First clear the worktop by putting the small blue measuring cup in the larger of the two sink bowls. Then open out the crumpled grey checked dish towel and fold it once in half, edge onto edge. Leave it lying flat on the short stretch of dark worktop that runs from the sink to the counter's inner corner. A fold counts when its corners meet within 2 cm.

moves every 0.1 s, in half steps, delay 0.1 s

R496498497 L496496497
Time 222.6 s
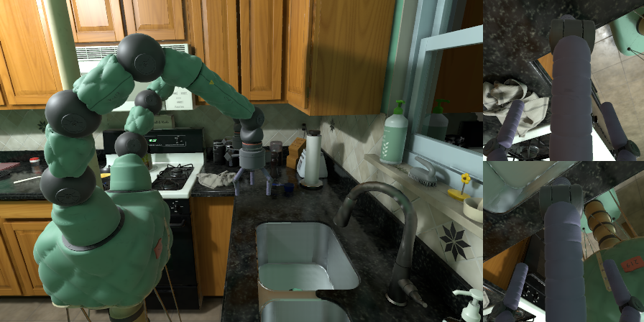C518 R504589448500600500496500400102e441487403 L496603565500600500496500400102e430489541

L509502500501500497500
L526510507503500496496
L551522517504500491500
R499496498 L573532526505500488492
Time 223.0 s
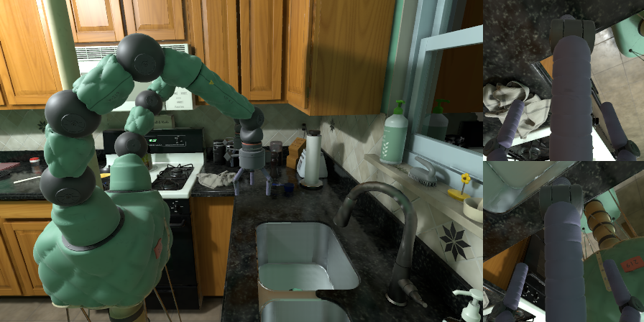C518 R504589448500600500496500400102e441487403 L499604565501600501496501400102e431490542

L592540532508498485500
L605546535510498484492
L613548537511498481500
L615550538511500481496
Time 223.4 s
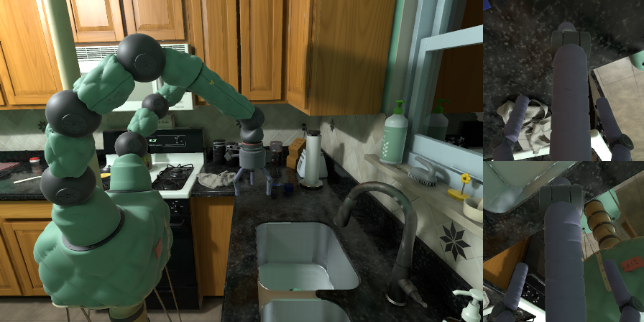C518 R505589448500600500496500400102e441487403 L515612571509600505497505400091e440498544

L616550540512498479500
L616550540512498479497
L616550540512498479500
L616550540511500481497
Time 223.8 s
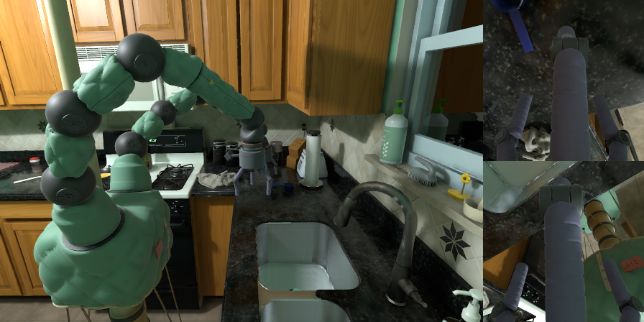C518 R504589448500600500496500400102e441487403 L535621578519598510498511401084e451512546

L611548538511500481500
L602542534511498481500
L585534527510498484500
L564524521507500487500
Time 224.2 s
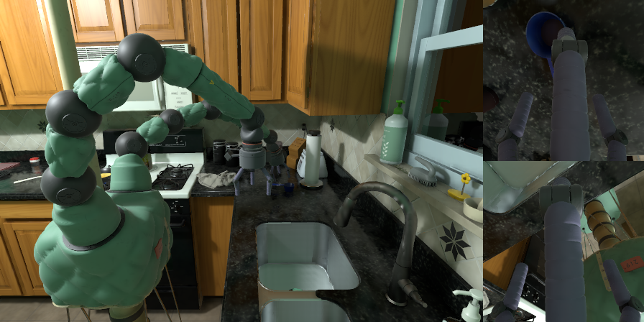C518 R505589448500600500496500400102e441487403 L553630584528595516500516401081e462529546

L542514512504500491500
hold
L505498502
hold
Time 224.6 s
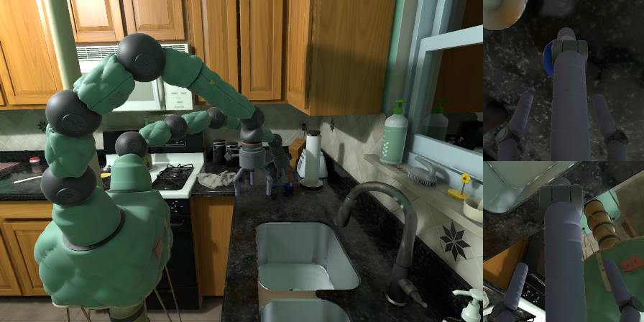C518 R504589448500600500496500400102e441487403 L561633587532593518501518402081e466540544

hold
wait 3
L496494496
L496492496
L496492496
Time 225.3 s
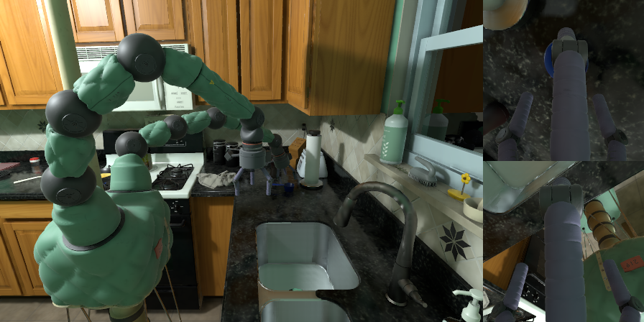C518 R504589448500600500496500400102e441487403 L561633587533593518501519402081e466540544

hold
L496494497
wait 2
L500510500500500500497
L503524501502500499495
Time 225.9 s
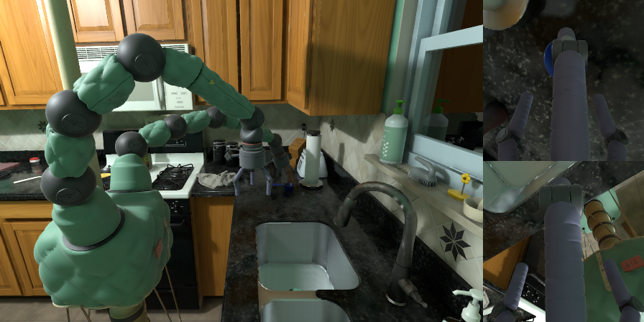C518 R504589448500600500496500400102e441487403 L561632587533593518501519402081e466539544

L505538502
L508540503
L509538504
L509534504500500500500
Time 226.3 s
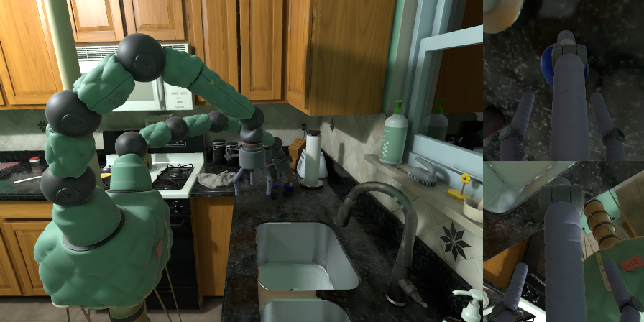C518 R504589448500600500496500400102e441487403 L562638587533593518501519402076e468545544

L506530504
L505524502
L503514501
hold
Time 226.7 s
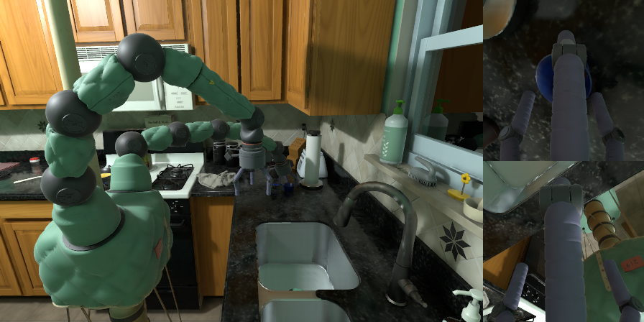C518 R504589448500600500496500400102e441487403 L564644588533593518501519402076e469554543

hold
L496494497500500500468
hold
hold
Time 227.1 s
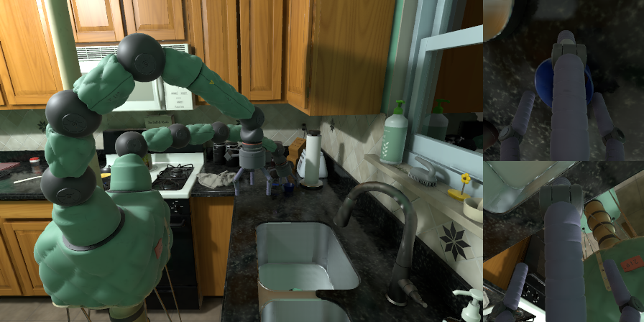C518 R504589448500600500496500400102e441487403 L564645589533593518501519402076e470556543

hold
hold
hold
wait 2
L496476496
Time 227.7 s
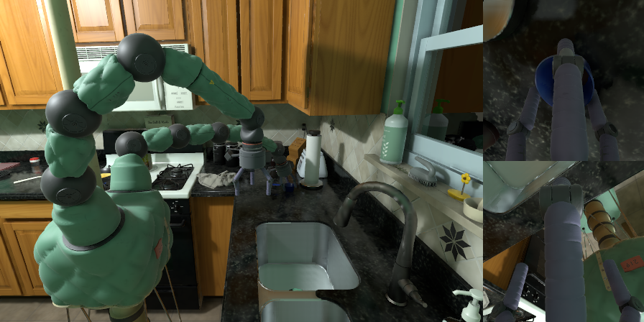C518 R504589448500600500496500400102e441487403 L564645589533593518501519402060e470557543

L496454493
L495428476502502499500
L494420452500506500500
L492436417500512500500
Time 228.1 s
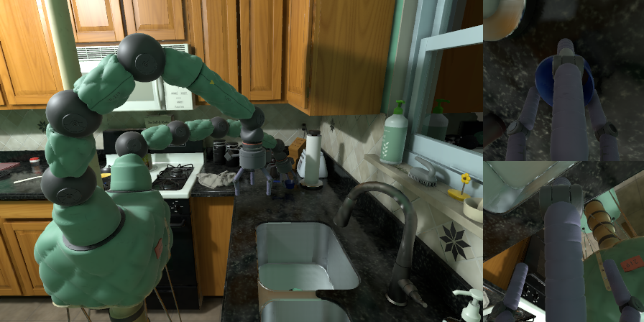C518 R505589448500600500496500400102e441487403 L564638587533593518501519402060e469550543

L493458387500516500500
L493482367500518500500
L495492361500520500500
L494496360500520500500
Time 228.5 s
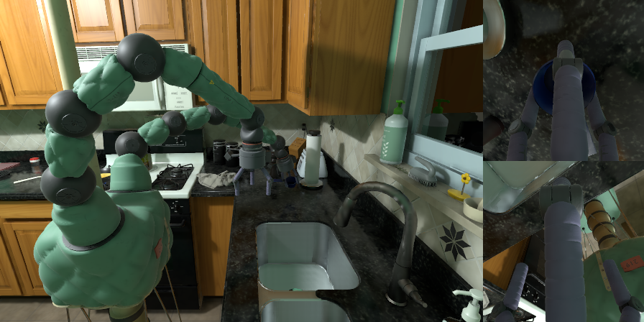C518 R504589448500600500496500400102e441487403 L564632569535592516492520402056e468534539

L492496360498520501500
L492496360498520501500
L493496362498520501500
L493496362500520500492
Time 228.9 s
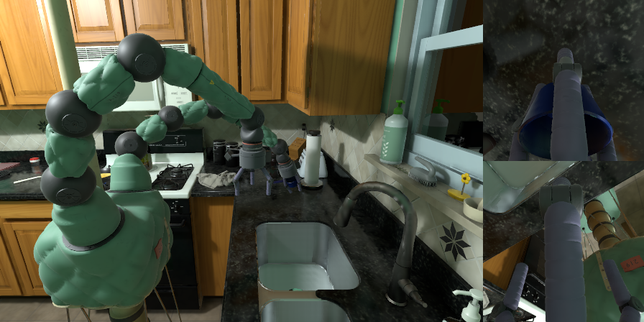C518 R504589448500600500496500400102e441487403 L563632546536593511480519404047e468526532

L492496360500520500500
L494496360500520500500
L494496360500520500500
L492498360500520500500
